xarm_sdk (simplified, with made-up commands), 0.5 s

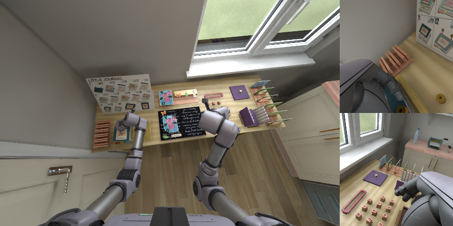R 455 -232 1152, 42 8 -90, 18 -98 0, 96, tips 15 -12 123, 26 105 124, 5 106 125, -16 106 122, -40 102 103. L 441 333 891, 1 -1 -100, 1 -100 1, 12, tips 15 -27 124, 22 -66 125, 5 -43 74, -11 -40 66, -27 -38 59. Base. Camera 216 0 1722, 37 0 -93, 1 -100 0
right.set_servo_cartesian([455.0, -232.2, 1151.7, -180.0, -25.4, 10.4])
right.set_gripper_position(850)
right.move_thumb(15.0, -12.0, 123.1)
right.move_index(25.9, 105.4, 124.4)
right.move_middle(5.0, 106.3, 125.3)
right.move_ring(-16.1, 106.2, 121.7)
right.move_little(-39.7, 102.0, 103.2)
left.set_servo_cartesian([441.2, 333.0, 891.2, 179.5, -0.5, 0.7])
left.set_gripper_position(108)
left.move_thumb(15.2, -27.3, 124.2)
left.move_index(22.1, -65.8, 125.4)
left.move_middle(5.0, -43.3, 73.9)
left.move_ring(-11.3, -39.8, 66.1)
left.move_little(-27.1, -37.7, 59.1)
base.move(0.0, 0.0, 0.0)

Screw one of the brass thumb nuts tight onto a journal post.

right.set_servo_cartesian([455.2, -232.0, 1151.8, -179.9, -25.4, 10.4])
left.set_servo_cartesian([442.1, 329.7, 890.0, 179.9, 0.0, 57.0])
left.set_gripper_position(106)
left.move_index(21.8, -65.5, 125.4)
left.move_middle(5.0, -43.3, 74.0)
left.move_ring(-11.4, -40.1, 65.9)
left.move_little(-27.3, -37.6, 59.2)
base.move(0.0, -0.1, 0.0)
